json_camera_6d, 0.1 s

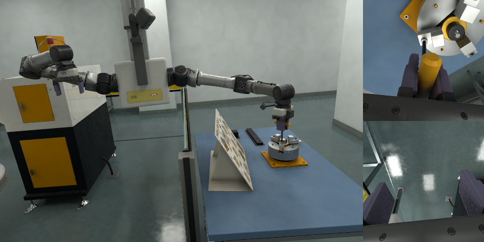R -522 -138 1138, 9 95 30, -99 12 -8, 94. L 492 31 1183, 9 95 30, 81 -25 53, 17. Base. Camera 628, -9 -95 -30
{"right": {"position": [-0.522, -0.138, 1.138], "rotation": [0.111, 0.290, -0.951, -0.990, 0.115, -0.080], "gripper": 0.094}, "left": {"position": [0.492, 0.031, 1.183], "rotation": [-0.579, -0.190, 0.793, 0.810, -0.245, 0.533], "gripper": 0.017}, "base": [0.000, 0.000, 0.000]}

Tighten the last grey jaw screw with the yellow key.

{"right": {"position": [-0.522, -0.138, 1.138], "rotation": [0.111, 0.290, -0.951, -0.990, 0.115, -0.080], "gripper": 0.094}, "left": {"position": [0.493, 0.027, 1.181], "rotation": [-0.497, -0.213, 0.841, 0.863, -0.224, 0.453], "gripper": 0.008}, "base": [0.000, 0.000, 0.000]}
